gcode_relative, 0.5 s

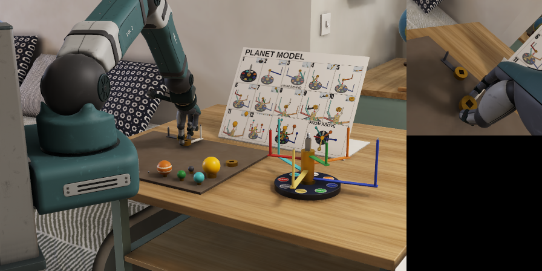R 496 554 853, -10 12 -99, 78 62 0, 16, tips 15 24 125, 15 66 125, 6 44 70. Base. Camera -169 -1032 1372, 40 87 -29, 91 -42 -3

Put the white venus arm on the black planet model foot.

G91 G1 X28.0 Y-77.7 Z5.7 A0.1 B-0.1 C-6.2 S1.1
M100 (thumb) -0.1 0.0 0.1
M100 (index) 1.0 -0.5 -0.1
M100 (middle) 0.1 0.1 -2.6
